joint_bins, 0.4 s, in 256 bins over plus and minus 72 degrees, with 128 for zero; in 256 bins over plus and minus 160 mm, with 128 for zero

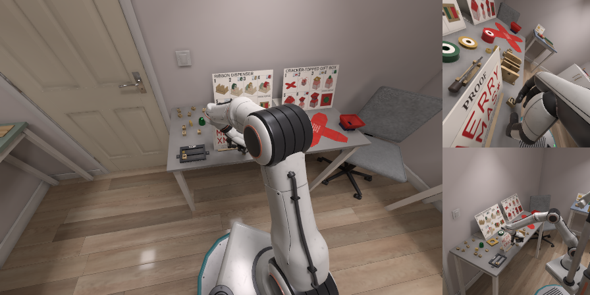R joints -41 34 92 -60 88 105, 564 263 48, 1 1 -100, 27 -96 -1, 15, tips 25 41 155, 25 92 157, 9 62 105, -14 57 93, -30 56 84. Torso joints 460. Base. Camera 14 183 721, 60 21 -77, 33 -95 0

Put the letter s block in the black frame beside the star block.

135 136 121 130 134 132 28 128 128 128 128 128 128 128 128 128 128 128 128 128 128 128 128 128 128 128
